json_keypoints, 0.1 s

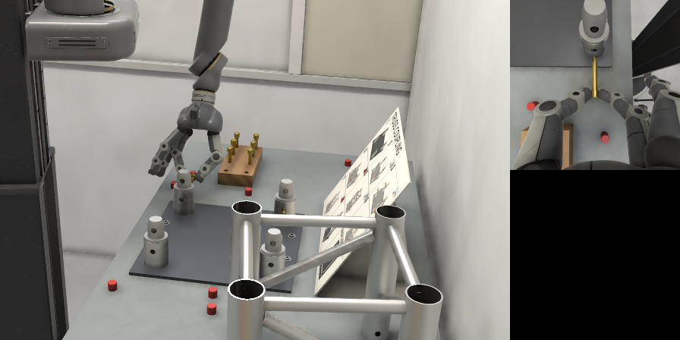R 290 138 57, -14 -45 -88, -95 30 0, 9, tips 0 -17 175, 30 95 176, 0 15 177, -30 94 176. Base. Camera 237 -1446 775, 12 91 -41, 99 -11 4
{"arm": {"points": [306.8, 191.4, 163.0, 303.6, 133.6, 56.9, 275.9, 142.2, 57.0], "thumb": [0.0, -17.5, 175.1], "index": [30.3, 95.0, 175.9], "middle": [0.0, 14.9, 177.1], "ring": [-30.3, 94.4, 176.2]}, "base": [0.0, 0.0, 0.000]}

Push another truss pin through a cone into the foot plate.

{"arm": {"points": [305.4, 187.3, 163.4, 298.0, 130.8, 57.3, 279.0, 136.8, 57.3], "thumb": [0.0, 2.1, 166.0], "index": [30.3, 94.7, 176.1], "middle": [0.0, -15.1, 162.1], "ring": [-30.3, 94.0, 176.4]}, "base": [0.2, 0.0, 0.000]}
